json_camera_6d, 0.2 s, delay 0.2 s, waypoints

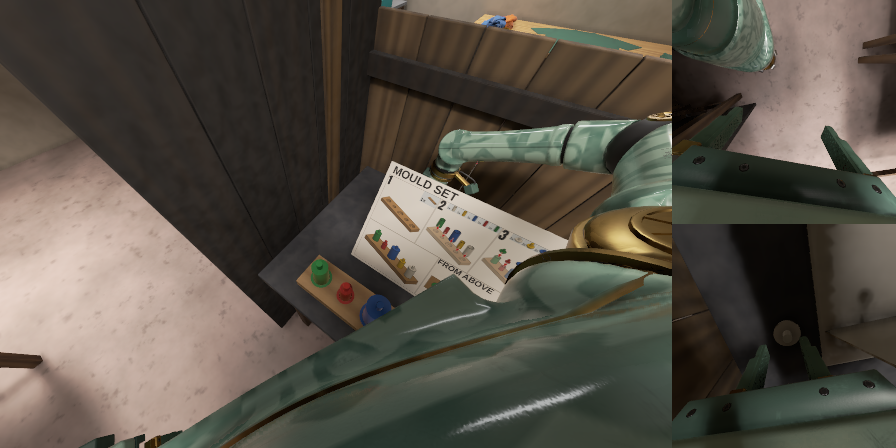R 287 -67 710, -1 57 82, -61 65 -46, 43. L -345 417 395, 0 57 82, -89 38 -26, 110. Base. Head -28 55. Camera 627, 0 -57 -82
{"right": {"position": [0.287, -0.067, 0.710], "rotation": [0.794, 0.505, -0.337, -0.607, 0.651, -0.456], "gripper": 0.043}, "left": {"position": [-0.345, 0.417, 0.395], "rotation": [0.457, 0.731, -0.507, -0.889, 0.378, -0.257], "gripper": 0.110}, "base": [0.000, 0.000, 0.000], "head": [-0.483, 0.964]}

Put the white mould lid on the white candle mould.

{"right": {"position": [0.281, -0.046, 0.740], "rotation": [0.794, 0.505, -0.337, -0.607, 0.651, -0.456], "gripper": 0.036}, "left": {"position": [-0.346, 0.417, 0.395], "rotation": [0.464, 0.727, -0.505, -0.886, 0.382, -0.264], "gripper": 0.110}, "base": [0.000, 0.000, 0.001], "head": [-0.483, 0.964]}
